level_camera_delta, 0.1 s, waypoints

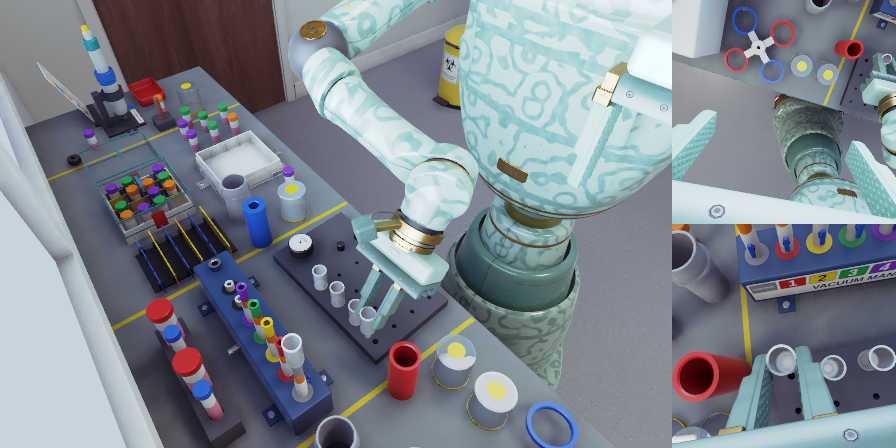R 25 557 352, -42 84 -35, -64 0 77, 21. L 223 246 237, 0 100 0, -64 0 77, 110. Base. Camera 657, -3 73 69, 100 4 0

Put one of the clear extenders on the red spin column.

R447432473500500500497 L500501501 B500500500
